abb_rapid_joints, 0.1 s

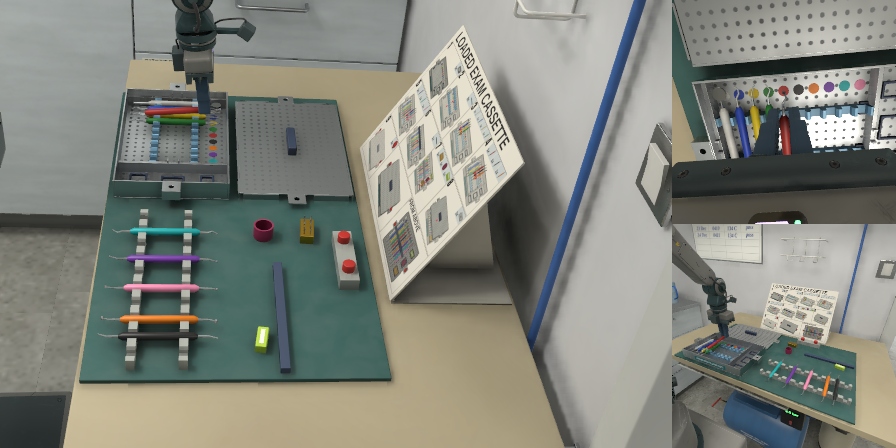R joints -57 37 -39 107 31 41 3, 518 231 76, 11 0 -99, -2 -100 0, 10. Torso joints 579. Base. Camera 492 -1229 949, 16 78 -61, 99 -12 10
MoveAbsJ [-57.3,37.4,-38.8,106.7,31.0,41.0,3.4], vmax, fine, tool0;
g_MoveTo 10.3;
Set_torso [578.8];
Set_base [0.0,0.0,0.0];

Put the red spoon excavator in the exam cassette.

MoveAbsJ [-57.0,37.7,-38.5,106.8,31.2,40.6,3.1], vmax, fine, tool0;
g_MoveTo 0.0;
Set_base [-0.1,0.0,0.0];
